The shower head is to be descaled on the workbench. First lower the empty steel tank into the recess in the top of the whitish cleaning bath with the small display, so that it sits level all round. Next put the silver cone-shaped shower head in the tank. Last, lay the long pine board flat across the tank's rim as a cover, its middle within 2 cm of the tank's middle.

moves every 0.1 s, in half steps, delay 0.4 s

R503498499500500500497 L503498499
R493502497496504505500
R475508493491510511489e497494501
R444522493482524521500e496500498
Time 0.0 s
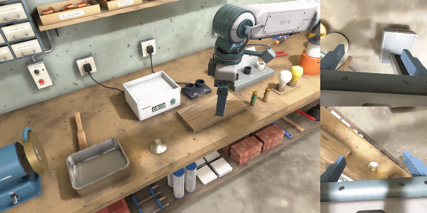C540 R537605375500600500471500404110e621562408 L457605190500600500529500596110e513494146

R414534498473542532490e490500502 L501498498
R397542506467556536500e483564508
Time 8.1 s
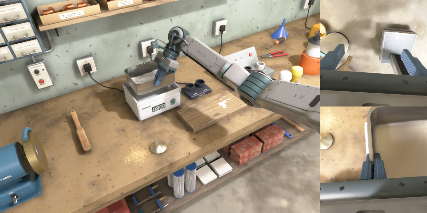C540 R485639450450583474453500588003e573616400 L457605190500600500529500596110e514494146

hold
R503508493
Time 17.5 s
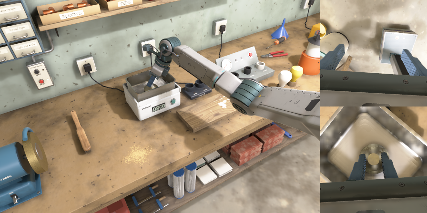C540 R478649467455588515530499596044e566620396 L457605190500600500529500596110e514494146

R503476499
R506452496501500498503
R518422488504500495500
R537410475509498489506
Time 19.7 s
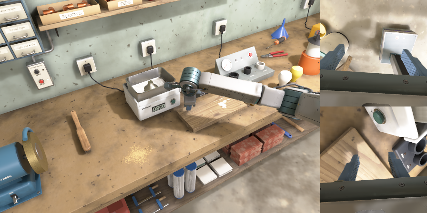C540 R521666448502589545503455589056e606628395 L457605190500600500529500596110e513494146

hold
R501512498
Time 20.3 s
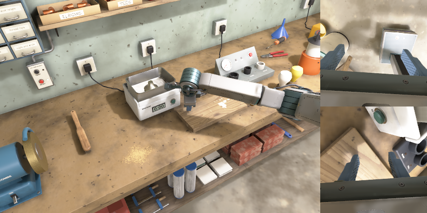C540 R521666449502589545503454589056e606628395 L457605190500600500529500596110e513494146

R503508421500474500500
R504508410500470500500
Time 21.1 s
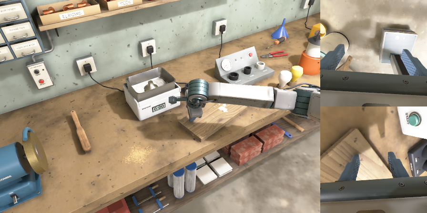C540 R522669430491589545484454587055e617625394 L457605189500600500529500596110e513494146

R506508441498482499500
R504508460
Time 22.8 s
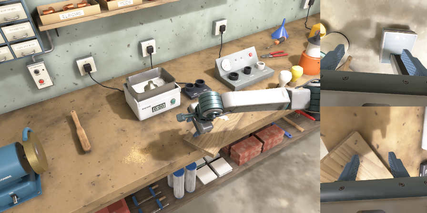C540 R519666408476590537471457585056e623619396 L457605190500600500529500596110e513494146

R440514385436514564500
R450516389433514565500
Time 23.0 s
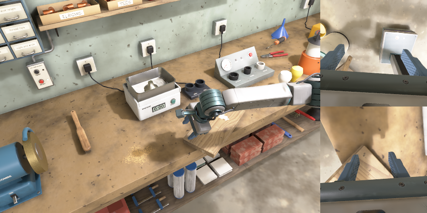C540 R512663397458588524484467593056e624617397 L457605189500600500529500596110e513494146

R462516396435516566500
R475518402435520566500
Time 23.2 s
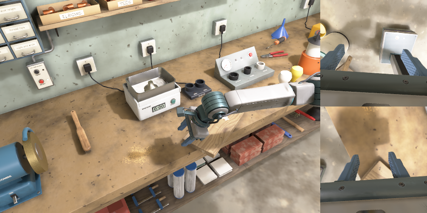C540 R507664390447584514490478597056e626619395 L457605189500600500529500596110e513494146

R489520410437526565500
R503520421438530563500
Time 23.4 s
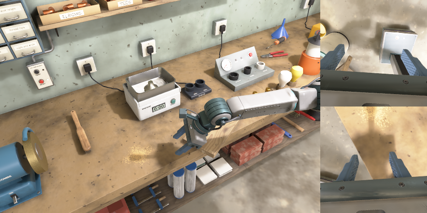C540 R502665381434575502497494600059e629624390 L457605190500600500529500596110e513494146

R520518439444536559500
R532516455449540552500
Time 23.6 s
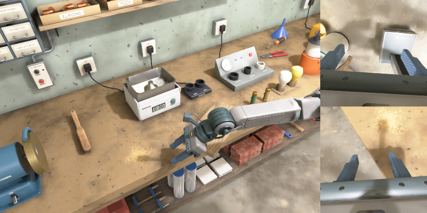C540 R498667373421561493500512599059e633631383 L457605190500600500529500596110e513494146

R549514473453546549500
R562512487453554547500
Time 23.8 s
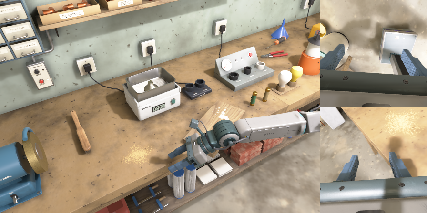C540 R497668365411545489504530595059e638640372 L457605190500600500529500596110e513494146

R576510500452560545500
R587504511453564543500
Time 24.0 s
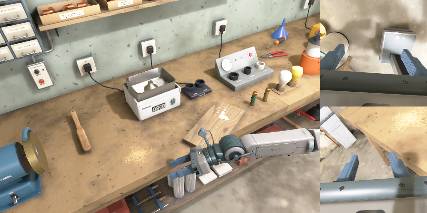C540 R499670360403525494507549587059e643647360 L457605189500600500529500596110e513494146

R593502521453568539500
R599502527454570537500
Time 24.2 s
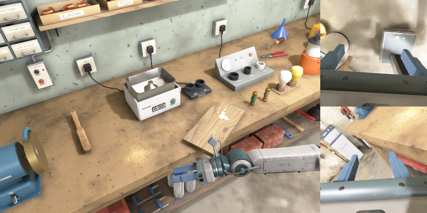C540 R502671358401515502510558581059e647651347 L457605189500600500529500596110e513494146

R601504533454570537500
R602504537456570536500
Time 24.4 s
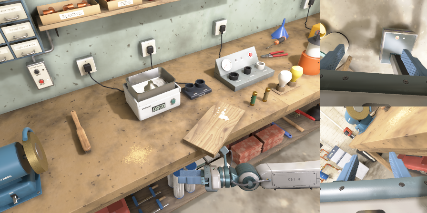C540 R508672358402504517515570570059e652653335 L457605189500600500529500596110e513494146

R598506540456570536500
R594508545458570536500
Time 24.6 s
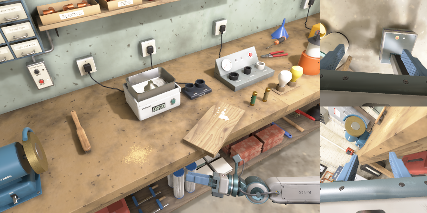C540 R516673360407497535519580557059e655653324 L457605189500600500529500596110e513494146

R582510546461566535500
R570512545465560535500
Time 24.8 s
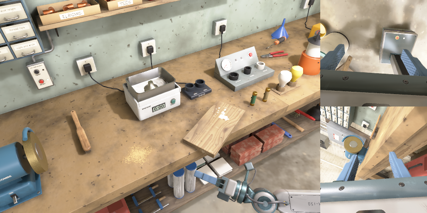C540 R526673363419493558520590538059e656653314 L457605189500600500529500596110e513494146

R552510542472550529500
R534508537479540524500
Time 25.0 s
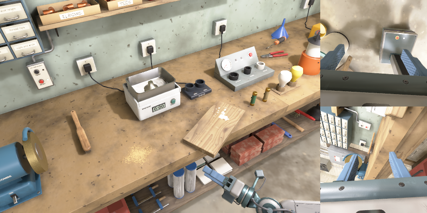C540 R531673366428493569517595527059e656653307 L457605189500600500529500596110e513494146

R521506527487528516500
hold
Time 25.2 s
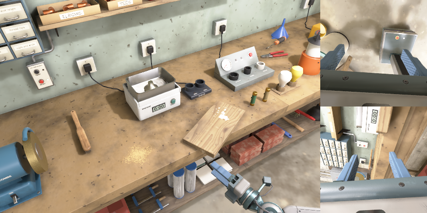C540 R538674369443495582512598514059e654655302 L457605189500600500529500596110e513494146

R506500507
hold
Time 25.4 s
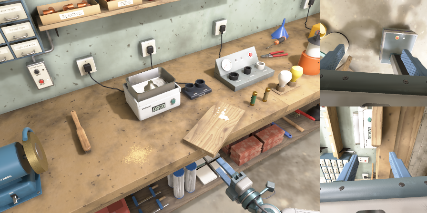C540 R543676373457498590503600503059e652656301 L457605189500600500529500596110e513494146

hold
hold
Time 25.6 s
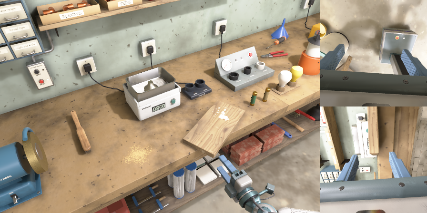C540 R544676375462500593500600501059e650657301 L457605189500600500529500596110e513494146

hold
hold
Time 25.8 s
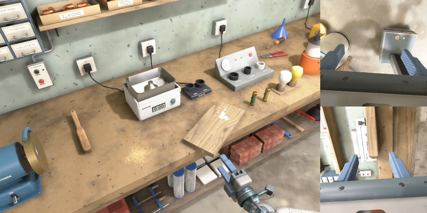C540 R544676375464500593500600500059e650658301 L457605189500600500529500596110e513494146

hold
R502500501
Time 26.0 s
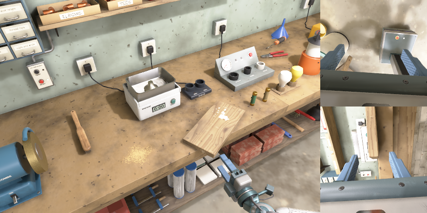C540 R544676375464500593500600500059e650658301 L457605189500600500529500596110e513494146

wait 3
R494498524
R486498544500498500500
R477496569
R474498580
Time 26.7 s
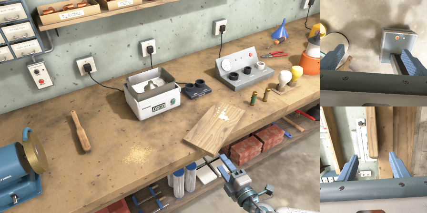C540 R544676375464500593500600500059e650658301 L457605189500600500529500596110e513494146

R474498576500498500500
R480498561498498499460
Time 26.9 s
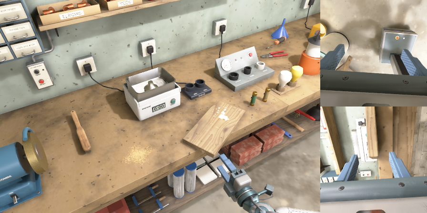C540 R543676377464500593500600500059e649658305 L457605189500600500529500596110e513494146

R488496538500498500460
R494496519500500500460
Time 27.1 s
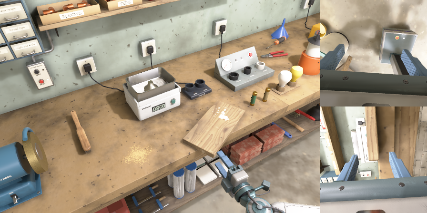C540 R541676382463500593500600500059e648659314 L457605189500600500529500596110e513494146

R499498508500500500500
hold
